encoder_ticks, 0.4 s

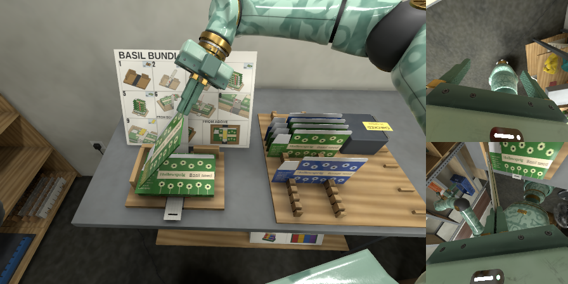R joints 104 28 -101 76 -60 95 14, 466 -44 258, -47 60 -65, -22 -79 -57, 2. L joints 67 8 78 96 60 141 69, 310 586 101, -6 -5 -100, 67 -74 0, 110. Torso joints 353. Base. Head -15 50. Camera 136 -19 535, 62 -17 -77, -26 -97 0
3232,2362,897,2910,1364,3131,2208,2,2806,2143,2936,3135,2732,3657,2838,110,353,0,0,2048,1877,2617

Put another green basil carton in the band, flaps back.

3211,2334,897,2881,1363,3110,2213,0,2806,2144,2937,3133,2731,3657,2838,110,353,0,0,2048,1879,2617
